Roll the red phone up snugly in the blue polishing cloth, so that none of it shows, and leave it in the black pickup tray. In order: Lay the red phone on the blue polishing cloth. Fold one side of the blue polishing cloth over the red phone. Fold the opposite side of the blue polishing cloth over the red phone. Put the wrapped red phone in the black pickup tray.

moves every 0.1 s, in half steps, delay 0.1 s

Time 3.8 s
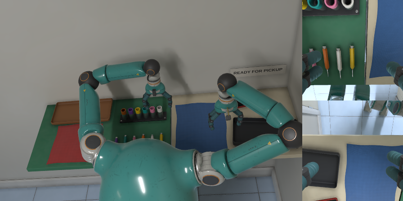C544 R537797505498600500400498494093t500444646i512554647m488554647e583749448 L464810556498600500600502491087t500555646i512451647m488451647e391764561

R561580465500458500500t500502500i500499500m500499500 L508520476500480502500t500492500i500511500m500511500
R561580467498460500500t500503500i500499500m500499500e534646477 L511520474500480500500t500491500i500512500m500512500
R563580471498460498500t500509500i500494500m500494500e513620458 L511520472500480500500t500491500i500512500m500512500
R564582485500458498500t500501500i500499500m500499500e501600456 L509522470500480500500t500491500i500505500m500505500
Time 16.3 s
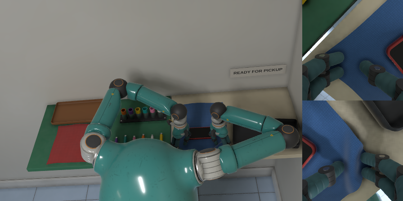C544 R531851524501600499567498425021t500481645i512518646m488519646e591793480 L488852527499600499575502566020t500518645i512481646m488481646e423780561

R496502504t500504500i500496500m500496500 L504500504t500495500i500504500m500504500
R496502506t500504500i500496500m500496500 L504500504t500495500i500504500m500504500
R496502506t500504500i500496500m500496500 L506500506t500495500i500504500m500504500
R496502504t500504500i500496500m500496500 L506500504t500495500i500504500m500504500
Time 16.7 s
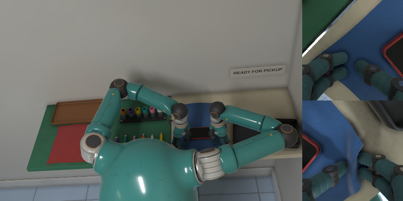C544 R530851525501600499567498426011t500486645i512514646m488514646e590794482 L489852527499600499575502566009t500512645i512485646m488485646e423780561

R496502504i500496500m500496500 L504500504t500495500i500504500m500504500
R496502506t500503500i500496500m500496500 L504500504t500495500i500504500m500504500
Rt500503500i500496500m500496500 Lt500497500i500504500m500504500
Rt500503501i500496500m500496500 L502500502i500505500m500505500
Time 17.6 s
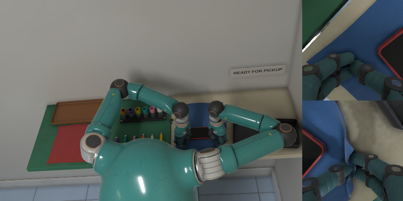C544 R529851527501600499567498425000t500492646i512506647m488507647e590794484 L490852528499600499575502566000t500504645i512494646m488494646e424780561

R500502500500502500500t500504498i500497498m500496498 L500498502500496500500t500498499i500501499m500501499
R500496502500510500500t500509497i500495497m500494497 L500492504500488500500i500501500m500501500
R500488506500524500500t500513495i500493496m500492496 L500484506500476500500
R500480510500540500500 L500478508500460500500
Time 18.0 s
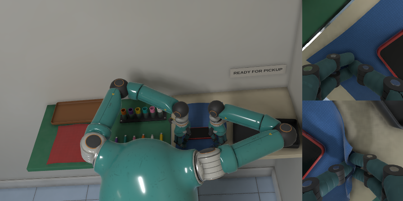C544 R530850527501600499563498422000t500492646i512505647m488506648e590794484 L490851529499600499570502571000t500503645i512494646m488494646e424780561

R500474514500552500500 L502474512500448500500
R500474518500560498500 L502474518500442500500e492476500
R502476522500562498500 L502476522500438500500
R502482524500560500500 L502482524500438500500
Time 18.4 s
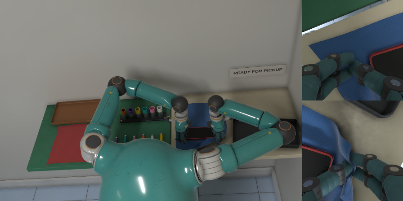C544 R529845530501600498527498404000t500493646i512505647m488506648e589793486 L490846532499600498538502592000t500503645i512494646m488494646e422776561

R501484526500560500500 L501484526500440500500
R501490526500562500500e494494514 L499490526500440500500
R501496528500562500500e494494514 L499494526500440500500
R501500528500560500500 L501500526500438500500
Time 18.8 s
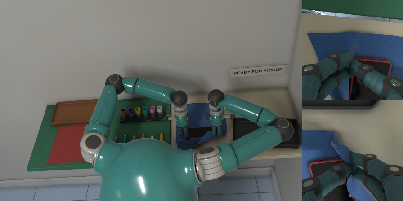C544 R530842535500600498483498402000t500493646i512505647m488506648e588792489 L490843538500600498494502600000t500503645i512494646m488494646e420773561

R501506526500560500500 L501506526500438500500
R502510524500562498500 L502510524502438500500
R502514522500562498500 L502514522502440500500
R502518518500560500500 L502518518500442500500
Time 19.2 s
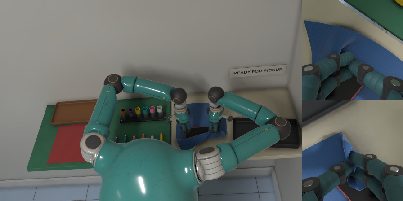C544 R530844541499600498441498419000t500493646i512505647m488506648e586793492 L491844543501600498450502586000t500503645i512494646m488494646e418773562

R502520512502554500500 L500520514500446500500
R500518508502540500500 L500518510500458500500
R500514504500524500500 L500512506500474500500
R500508502500512500500 L500508502
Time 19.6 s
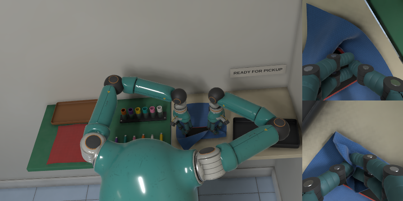C544 R530847544498600499417498444000t500493646i512504647m488506648e585795493 L491848546501600499423502564000t500503645i512494646m488494646e418774562

hold
L500500500500500500500
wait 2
L500500500
R500498500500496500500 L500498500t500500499i500500499m500500499
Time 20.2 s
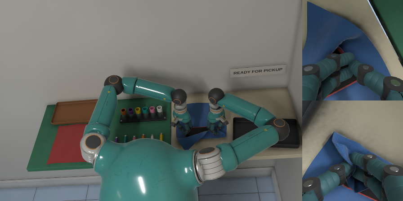C544 R530848544498600499415498447000t500493646i512504647m488506648e585796493 L491849546501600499421502562000t500503645i512494646m488494646e418774562

R500492498500488500500 L500494500t500509501i500493500m500493500
R500486496500476500500 L498488500500504500500t500520502i500483501m500483501
R500482490500458500500 L498482500500514500500t500524501i500480501m500480501
R500482486500446500500 L498478498500528500500i500484500m500484500
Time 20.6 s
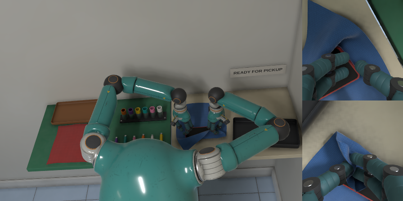C544 R530845543499600499426498432000t500493646i512504647m488506648e586795493 L490846546501600499424502565022t500520646i512481647m488481647e418773562

R498484482498440500500 L498472496500544500500
R498486478498440500500 L496472490500558500500
R498490476500440500500 L496480478500564500500i500499500m500499500
R499494474500438500500 L499488468500568500500
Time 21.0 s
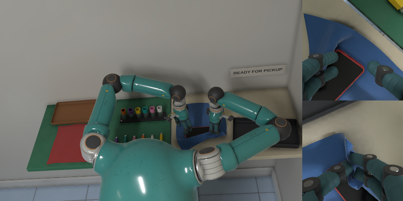C544 R530843538500600498462498407000t500493646i512504647m488506648e587793491 L490841543501600498455502589040t500529645i512472646m488472646e417772562

R499500472500438502500 L501496462500568500500
R499504474500440502500 L501500462500568500500e512498496
R499510474500440500500 L501502462500568500500
R499514474500438500500 L501502462500568500500
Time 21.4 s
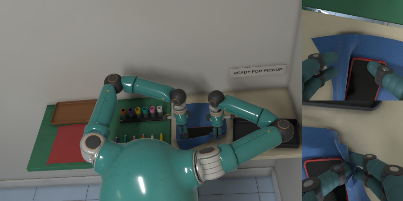C544 R530843533500600498501498400000t500493646i512504647m488506648e588793488 L490840536500600499498501600040t500529645i512472647m488472647e419772561

R499520474498438500500 L501504464498568502500
R500520478500440500500 L501502470498566502500
R500522482500440500500e506500488 L501502474500564500500
R498522486500446500500 L500502480500554500500
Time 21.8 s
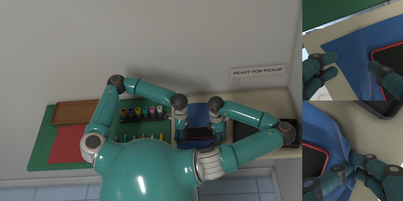C544 R530848528501600498550498413000t500493646i512504647m488506648e589793485 L490841529499600498551502586040t500529645i512472647m488472647e423773560

R498518492500460502500 L498502484500538500500
R500514496500476500500 L500500490500522500500
R500508498500490500500 L500500496500510500500
hold
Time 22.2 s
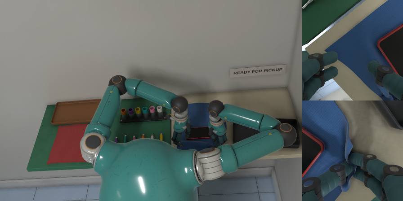C544 R529851526502600499567498425000t500493646i512504647m488506648e590794484 L490841526499600499567502574040t500529645i512472647m488472647e424774560

hold
L500512496500504500500
L498524490500508500500
L498536488500510500500
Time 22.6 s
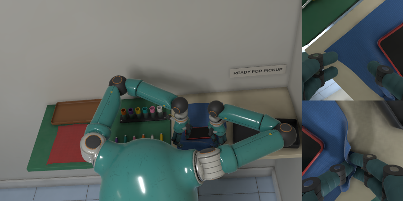C544 R529851526501600499567498426000t500493646i512504647m488506648e590794484 L489843525499600499569502572040t500529645i512472647m488472647e424775560

L498540492500510500500
L500536496500510500500
L500526500500508500500
L500520502
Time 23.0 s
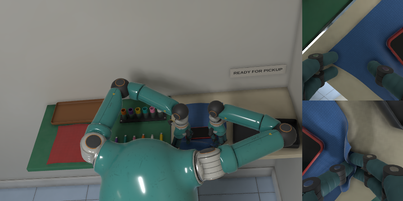C544 R529851526501600499567498425000t500493646i512504647m488506648e590794484 L489850524499600499574502567040t500529645i512472647m488472647e425779560

L500518500
L500512500
hold
hold
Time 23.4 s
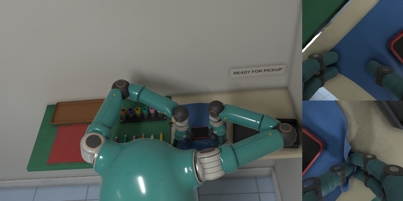C544 R529851526501600499567498425000t500493646i512504647m488506648e590794484 L489853524499600499574501567039t500529645i512472647m488472647e425781561

L502502502t500496500i500505500m500505500
L504502504
L504502504t500496500i500505500m500505500
L504502504t500496500i500505500m500505500
L504500504t500496500i500505500m500505500
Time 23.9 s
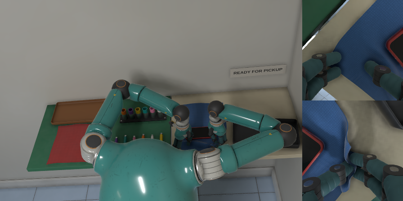C544 R529851526501600499567498425000t500493646i512504647m488506648e590794484 L490853525499600499574501567030t500525645i512477646m488477646e426781561

L504500504t500496500i500505500m500505500
L506502504t500496500i500505500m500505500
L506502504t500496500i500505500m500505500
L504500504t500496500i500505500m500505500
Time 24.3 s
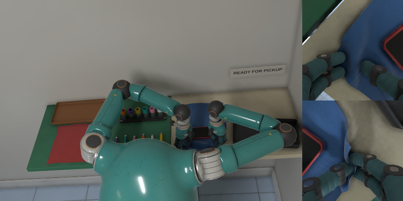C544 R529851526501600499567498425000t500493646i512504647m488506648e590794484 L491853526499600499574502567019t500519645i512483646m488483646e426781560

L504500506t500496500i500505500m500504500
L506500506i500505500m500505500
L506500504t500496500i500505500m500505500
L504500504i500505500m500505500
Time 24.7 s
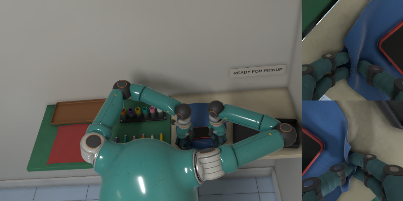C544 R529851526501600499567498425000t500493646i512504647m488506648e590794484 L492853527499600499574502567010t500515645i512488647m488488646e427781560

L504500504t500496501i500505500m500505500
Lt500496501i500505500m500505500
Lt500496500i500505500m500505500
L500502500t500495500i500505500m500505500
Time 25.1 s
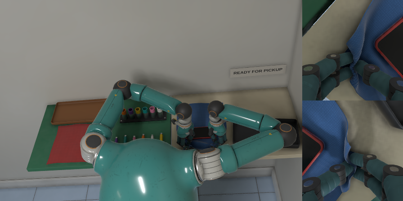C544 R529851526501600499567498425000t500493646i512504647m488506648e590794484 L493853528499600499574502567000t500511646i512494647m488494647e427781560

Lt500495500i500506500m500505500
Lt500494500m500505500
Lt500496498i500504498m500504498
R500498500 L500502502t500491496i500507497m500507497
R500492502500508500500 L500498502500490500500t500488494i500510495m500510495e498490500
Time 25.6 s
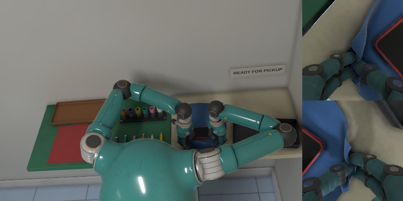C544 R529851526501600499567498425000t500493646i512504647m488506648e590794484 L493852528499600499574502567000t500509647i512496648m488496648e427781560

R502486504500520500500 L500488504500478500500
R502480510500538500500 L500480510500464500500t500488495m500510496
R502476514500552500500 L500474514500450500500i500510496
R500476518500558500500 L498472520500440500500
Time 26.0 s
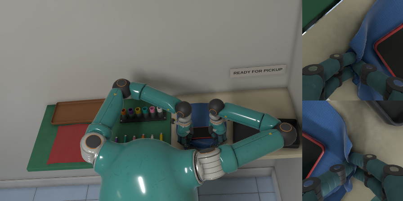C544 R530848527501600498555498416000t500493646i512504647m488506648e589793484 L493850529499600499564502577000t500509646i512497648m488496647e426779560

R500478522500560498500 L498474522500438500500
R502482524500562498500 L497480526500440500500
R501484526500562500500 L497482528500440500500
R501490526500560500500 L497488528500440500500
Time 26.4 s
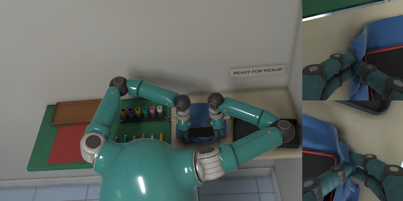C544 R530843532500600498507498400000t500493646i512504647m488506648e588792488 L492845534499600498518502598000t500509647i512497648m488496648e423775561

R501494526500560500500e494494514 L497492528500438500500
R501500526500562500500 L497498528500438500500
R503504526500562500500 L497502528500440500500
R504510524500562498500 L495508528500440500500
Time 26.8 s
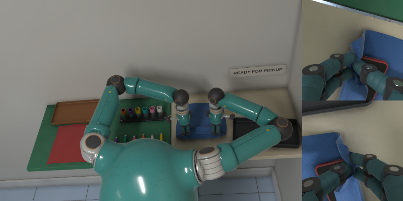C544 R530842538499600498463498407000t500493646i512504647m488506648e587792491 L492843540500600498473502596000t500509647i512497648m488496648e420774561

R502514522500560498500 L496512524500438500500
R502518518500560500500 L496518520502440500500
R504520514500556500500 L498520518502444500500
R504520510500544498500 L498518512500456500500
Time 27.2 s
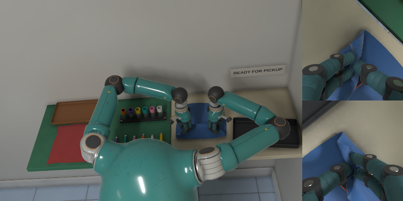C544 R530845543498600499426497432000t500493646i512504647m488507648e586795493 L492846545502600499434502575000t500509647i512497648m488496648e419775562

R502516506500530498500 L496516508500470502500
L496510504500486502500
R504504500500504500500
hold
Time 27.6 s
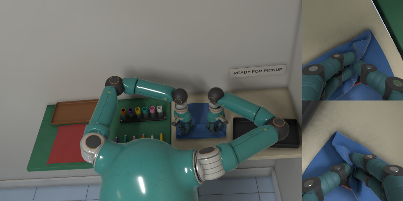C544 R530847544498600499415498447000t500494646i512504647m488507648e585796493 L492849547502600499421502561000t500508647i512497648m488495648e419776562

hold
R504498500500500498500t500510495 L496500500
Rt500502497i500500498m500497497 L496498502t500496496i500501497m500503497
R504498500t500488499i500513500m500510499 Lt500510499i500487499m500488499
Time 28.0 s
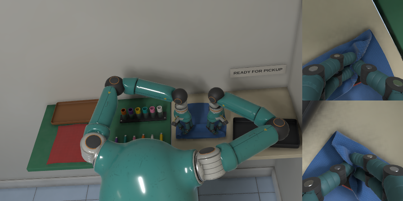C544 R530847544498600499415498447000t500494646i512505647m488508648e585796493 L492849547502600499421502561000t500508647i512497648m488495648e419776562

R504496502t500479500i500522500m500519499 L498496502t500520499i500480499m500480498
R502482506500498500500t500479500i500521500m500520499 L500482504500502500500t500521500i500477500m500478499
R500468512500496500500t500487500m500513499 L502468512500504500500t500513500m500486500
R503462534500492500500i500506500m500506500 L501462534500508500500t500505500i500492500
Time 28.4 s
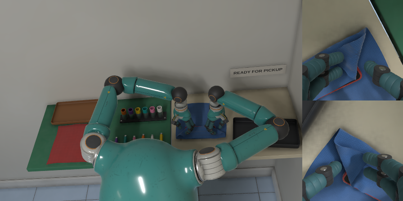C544 R530845545498600499415498447034t500474645i512524646m488525647e585795494 L492846548501600499422502562033t500527645i512477647m488476646e418775562

R505464558500490500500 L499464556500510500500t500501500
R506480580500490500500 L500478578500510500500
R508496596500490500500 L500496594500510500500
R510506602500490498500 L498506600500510500500
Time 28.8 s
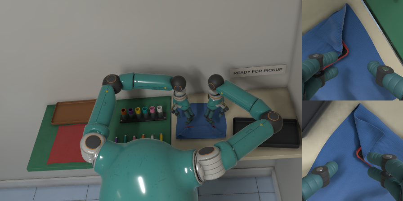C544 R532839558498600498419497441040t500471645i512528647m488528647e581793501 L492840561501600499426502567040t500529645i512472647m488473647e417773562

R510506600502490498500 L498504600500510498500
R510504596502490498500 L500502594502510498500
R510504586502492500500 L498504582502510500500
R509504566502494500500 L499504562
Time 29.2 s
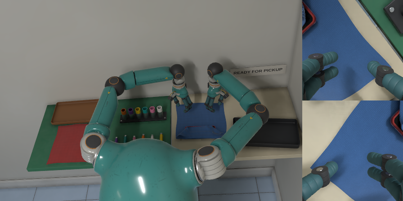C544 R534840579498600498424497436040t500471645i512528647m488528647e570794514 L492841582501600498431502572040t500529645i512472647m488473647e419777562

R505504542502494498500 L501502540502504500500
R502500520 L502500520
R500500506
hold
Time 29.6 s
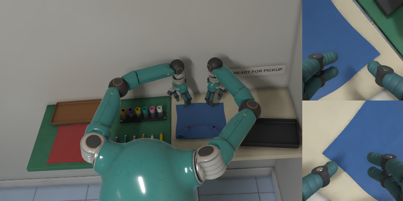C544 R535840587499600498426498433040t500471645i512528647m488528647e563793520 L492842589501600499433502574040t500529645i512472647m488473647e422778561

L500500500
R502502500 L500502502
R506510504 L496510506
R512520506 L494522508
R512532504 L494532508
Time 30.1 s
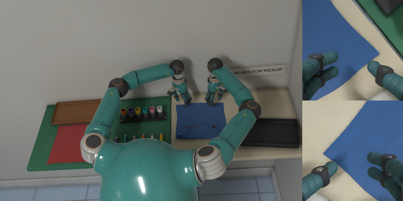C544 R536842588499600499426498433040t500471645i512528647m488528647e563794520 L491843590501600499433501574040t500529645i512472647m488473647e422780562

R510538504 L496538506
R506534502 L498534504
R502526500 L500526502
R500520500 L500520500
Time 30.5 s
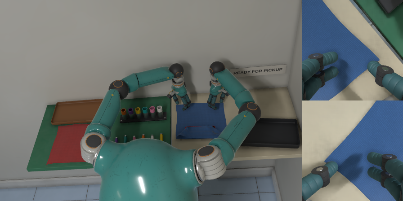C544 R537848588499600498426498433040t500471645i512528647m488528647e563797519 L491850591501600499433502574040t500529645i512472647m488473647e422783562

R500520500 L500518500
L500510500
hold
Rm500499500
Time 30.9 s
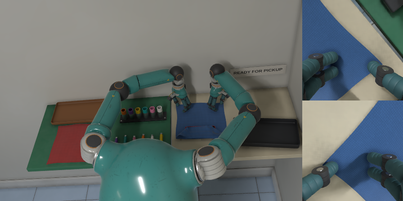C544 R538851589499600499426499433040t500471645i512528647m488528647e563798519 L491853591501600499433502574040t500529645i512472647m488473647e422785562

hold
Rt500499501
L502502502
L502504502
L500506502
L500504500
L500504500
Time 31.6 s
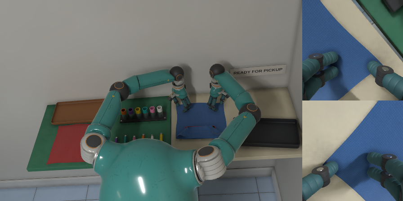C544 R538851589499600499426499433040t500471645i512528647m488528647e563798519 L491854591501600499433501574039t500529645i512472647m488472647e422785562

hold
Rt500504501i500496500m500495500 Lt500497501i500504500m500505500
R498506498t500505500i500495500 L502502498t500496500i500505500
R494504496t500505500i500495500m500495500 L504500496t500495500i500505500m500505500
R494504494t500506500i500495500m500495500 L506502496t500495500i500505500m500505500
R494502494t500505500i500495500m500495500 L506502496t500495500i500505500m500505500
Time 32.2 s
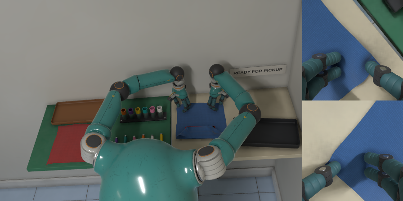C544 R537851588499600499426499433031t500475646i512523647m488523647e563798519 L491854591501600499433501574031t500525645i512477647m488477647e422785562

R494502494t500505500i500495500m500495500 L504502494t500496500i500505500m500505500
R494504494t500505500i500495500m500495500 L504502494t500495500i500505500m500505500
R494504494t500505500i500495500m500495500 L504502496t500496500i500505500m500505500
R494504494t500505500i500495500m500495500 L506502496t500496500i500505500m500505500
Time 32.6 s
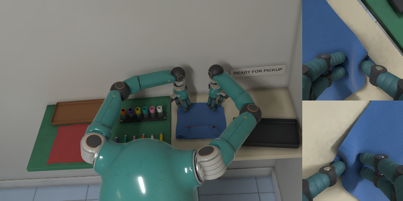C544 R536851587499600499426499433019t500482645i512517647m488517647e564798519 L492854590501600499433501574019t500519645i512483647m488483647e423785562

R496504494t500505500i500495500m500495500 L506502496t500496500i500505500m500505500
R496502494t500504500i500495500m500495500 L504502494t500496501i500505500m500506500
R494502494t500504500i500495500m500495500 L504502494t500496501i500505500m500506500
R494504494t500504500i500495500m500495500 L504502496t500496500i500505500m500506500
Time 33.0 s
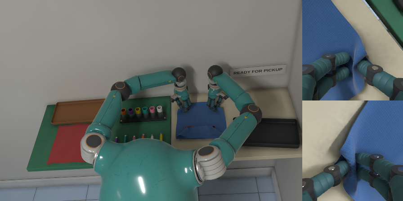C544 R535851586499600499426499433007t500487645i512511647m488512647e564799518 L493854588501600499433501574008t500515645i512488647m488489647e424785561

R496504496t500504500i500495500m500495500 L506502496t500495500i500505500m500506500
R496502496t500504500i500495500m500495500 L504502496t500495500i500505500m500506500
Rt500504501i500495500m500495500 L502502496t500495500i500505500m500506500
Rt500504501i500495500m500495500 Lt500495500i500506500
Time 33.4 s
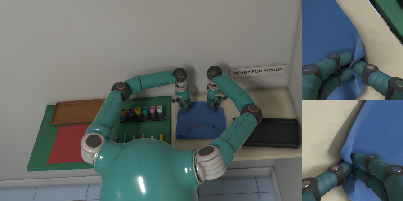C544 R534851585499600499426499433000t500492645i512506647m488506647e565799518 L494853587501600499433501574000t500509646i512494647m488496648e424784561

R500504498t500505500i500494500m500494500 Lt500496500i500506500m500504499
Rt500504498i500495498m500495498 Lt500495498i500504498m500506498
Rt500509496i500492496m500492496 Lt500490496i500507496m500509496
Rt500513494i500489495m500490495 Lt500488494i500509495m500511495
hold
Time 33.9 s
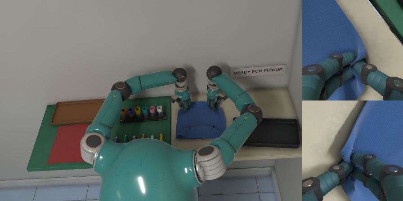C544 R534851585499600499426499433000t500492646i512505648m488505648e565799518 L494853587501600499433502574000t500509647i512496647m488496648e424784561

R500500498500494500500t500512495 L500498498498506500500
R500492494500488500500 L500490494498514500500
R500480486498474502500 L500478488500528500500
R498466480498458502500 L500466480500542500500
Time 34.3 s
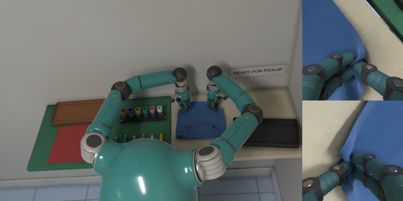C544 R534850584499600499430498428000t500492646i512505648m488505648e565799517 L494852586501600498439502579000t500509646i512496647m488496648e424784561

R499460472500446500500 L499462470500554500500
R499462464500438500500 L499462462500560500500
R499466456500436500500 L497466456500562500500e484470500
R497470450498436500500 L497470450500564500500e488472500
